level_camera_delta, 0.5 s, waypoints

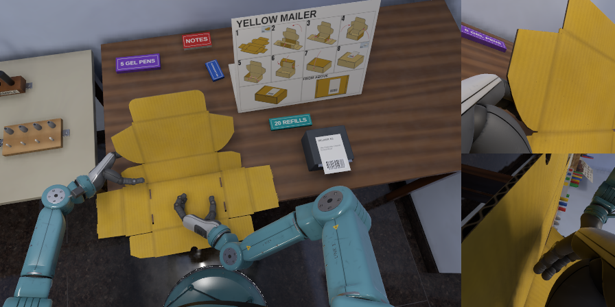R -88 943 191, -4 51 86, -100 -8 0, 64, tips 12 6 124, 19 84 125, 4 86 125. L -247 883 271, 95 32 0, 4 -10 -99, 57, tips 15 -11 124, 21 -83 125, 4 -82 125. Base. Camera 1736, 1 94 34, 100 -1 0

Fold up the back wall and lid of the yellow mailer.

R502514500497500498493t503506501i501499500m500499499 L520490440516497514498t500500500i499505500 B500500500
